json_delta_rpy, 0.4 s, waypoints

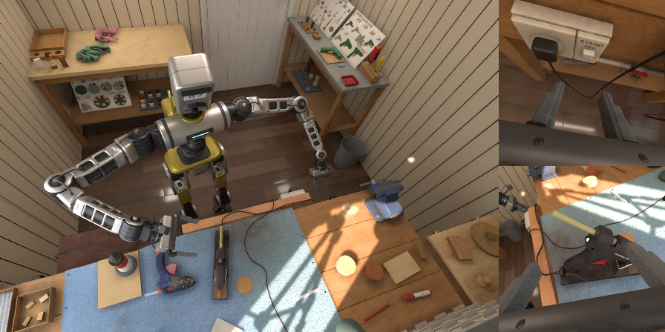R 466 -184 1134, 37 78 -50, 90 -43 0, 110. L 422 557 824, 57 -12 -82, -21 -98 0, 45. Base. Camera 776 -222 2030, -45 34 -83, 49 87 9

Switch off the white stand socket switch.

{"right": {"position": {"x": 1.0, "y": -0.3, "z": -0.8}, "rotation": {"roll": 0.1, "pitch": 0.3, "yaw": 0.2}}, "left": {"position": {"x": 35.4, "y": -8.5, "z": -30.0}, "rotation": {"roll": 0.1, "pitch": 0.1, "yaw": 0.0}, "grip": 0.06}, "base": {"forward": 0.0, "left": -0.1, "turn_left": 0.0}}
